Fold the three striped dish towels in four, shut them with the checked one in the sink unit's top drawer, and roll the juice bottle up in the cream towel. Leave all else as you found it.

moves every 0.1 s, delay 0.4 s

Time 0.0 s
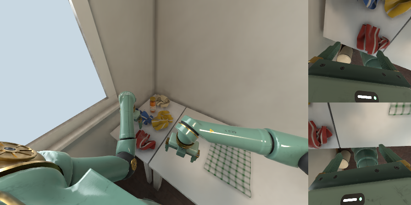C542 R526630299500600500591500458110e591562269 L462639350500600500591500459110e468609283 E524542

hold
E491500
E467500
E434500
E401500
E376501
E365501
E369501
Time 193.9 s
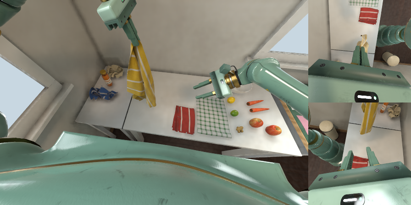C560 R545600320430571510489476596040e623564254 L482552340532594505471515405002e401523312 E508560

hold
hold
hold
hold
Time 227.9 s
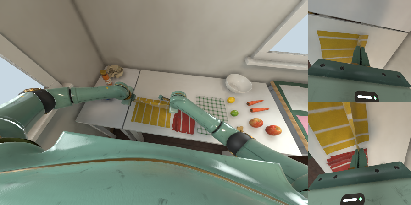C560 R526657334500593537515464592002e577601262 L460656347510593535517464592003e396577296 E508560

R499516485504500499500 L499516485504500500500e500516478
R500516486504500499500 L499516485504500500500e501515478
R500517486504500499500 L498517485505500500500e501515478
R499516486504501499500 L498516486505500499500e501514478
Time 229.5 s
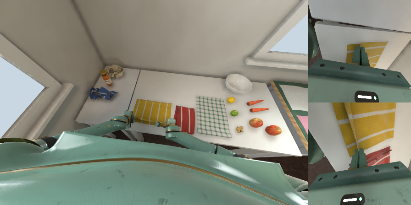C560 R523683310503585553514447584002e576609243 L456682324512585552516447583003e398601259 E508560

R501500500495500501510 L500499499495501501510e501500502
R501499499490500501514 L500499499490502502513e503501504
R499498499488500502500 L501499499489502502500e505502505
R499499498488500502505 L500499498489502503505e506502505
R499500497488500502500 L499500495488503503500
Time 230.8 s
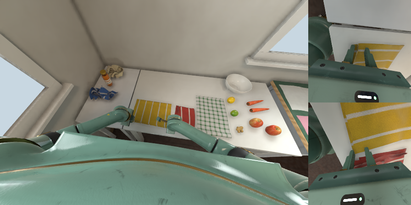C560 R522683307498597522515478596030e576607249 L455683320509597521525477594029e400601264 E508560

R499498488495500500505 L498499487496505501505
R499492493497502500500 L498492492498507501500
R500485498499505501505 L497484497499508500509
R499482499500506501500 L497481501500509500500
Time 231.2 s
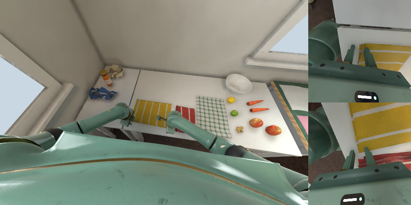C560 R522683303496600509515492598030e575607251 L455683315506600507531491595030e401601267 E508560

R500481500500507500500 L497480502500510500503
R503479503500510499500 L496479508500512501500
R505477505500513500505 L495478515500514501503
R507478506500515500500 L495478518500515502500
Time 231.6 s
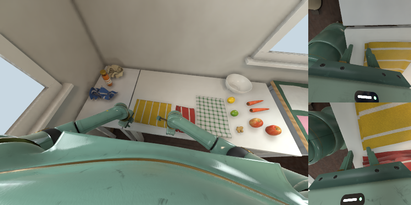C560 R521681299496600504518496598041e576607249 L454681312505600503539495592040e398599267 E508560

R507477506501516499503 L495477518500515502500
R507477506501515499500 L495477517500515501500
R506477506500515500500 L495477517499516501505
R507477506500516500500 L495476518499516502500
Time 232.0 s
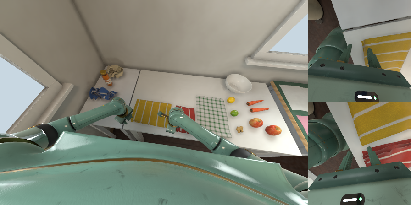C560 R522671301496600505533496594045e577607248 L452671315505600502556495583046e395595271 E508560

R507477507501516499505 L495476519500515502503
R507477506501515499500 L495477518500515501500
R507477506501515499503 L494477518500515501500
R506477506501515499500 L494477518500515501500
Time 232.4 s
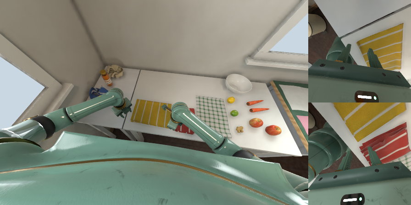C560 R525662303497600507551495586048e578607247 L450662322504600502572496570051e393591277 E508560

R506479506501514499500 L495479516500514501500
R504487504500509500500 L497486510500509501500
L499494504500503501503
hold
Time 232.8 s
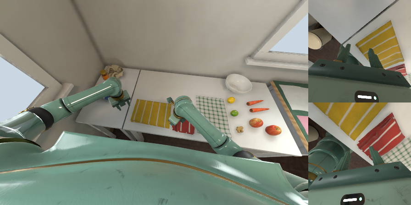C560 R529651306500600508572494569056e576608247 L448651331501600501587499549054e393586283 E508560

hold
hold
hold
R500492499501506501500e493503497 L516493502500504499500
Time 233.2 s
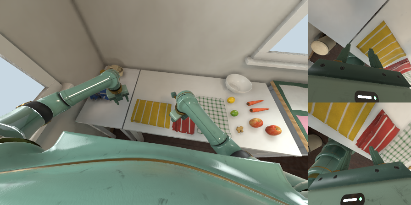C560 R531645308501600509581494559056e574608248 L446645335500600500593500536055e393583287 E508560

R500484499501513502500 L532485505499509499500
R500481499501515502500 L539481507499511499500
R500482501501515502500 L538481507500510499500
R500482501501515502500e496499503 L537481506500510498500
R499481500501515502500e504496508 L538481506499510498500
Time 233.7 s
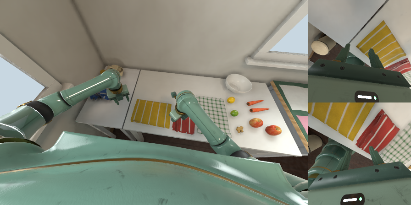C560 R531644308501600509583494556056e573608247 L449644336501600500594499534057e394584288 E508560

R500482500501515502500e511494512 L538482506499510499500
R501482500501515503500e516492515 L538482506500511499500
R501482500501515503500e522488519 L538481506500511498500
R500482500500516503500e525484523 L538481506500510498500
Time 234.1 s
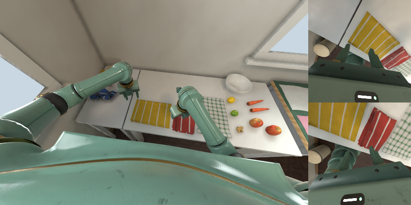C560 R530636308499599511593497536056e569609247 L465636338502600499598498519057e405583296 E508560

R500482500500516503500e526480524 L538481506500510498500
R501481500501515502500e525478524 L538481506500510498500
R501481500501515503500e524476524 L538481506499510498500
R500483499500514503500e520477522 L534482505500509499500
